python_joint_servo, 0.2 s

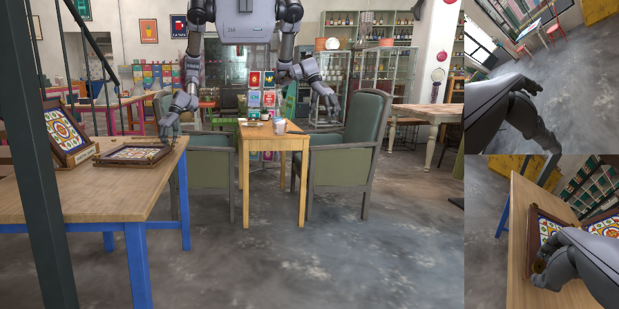R joints -48 10 106 -33 -35 67, 173 -370 840, -1 -1 -100, 82 -57 -1, 33, tips 15 23 124, 23 71 126, 5 71 126, -11 40 66, -27 38 59. L joints -33 0 133 -19 -68 32, 280 320 983, 0 0 -100, -86 -50 0, 96, tips 15 12 123, 26 -105 124, 5 -106 125, -16 -106 122, -40 -102 103. Torso joints 619. Base. Camera 1579 -94 1162, -96 2 -27, 2 100 -1
right.servo_j([-0.829, 0.181, 1.845, -0.571, -0.614, 1.176])
right.gripper.move(0.033)
right.move_thumb(0.015, 0.023, 0.124)
right.move_index(0.023, 0.071, 0.126)
right.move_middle(0.005, 0.071, 0.126)
right.move_ring(-0.011, 0.040, 0.066)
right.move_little(-0.027, 0.038, 0.059)
left.servo_j([-0.582, -0.008, 2.318, -0.335, -1.178, 0.561])
left.gripper.move(0.096)
left.move_thumb(0.015, 0.012, 0.123)
left.move_index(0.026, -0.105, 0.124)
left.move_middle(0.005, -0.106, 0.125)
left.move_ring(-0.016, -0.106, 0.122)
left.move_little(-0.040, -0.102, 0.103)
torso.move(0.619)
base.move(0.000, 0.000, 0.000)

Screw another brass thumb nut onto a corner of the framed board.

right.servo_j([-0.880, 0.314, 1.867, -0.253, -0.401, 0.706])
right.move_index(0.022, 0.070, 0.125)
right.move_ring(-0.012, 0.040, 0.066)
left.servo_j([-0.581, -0.009, 2.318, -0.337, -1.177, 0.561])
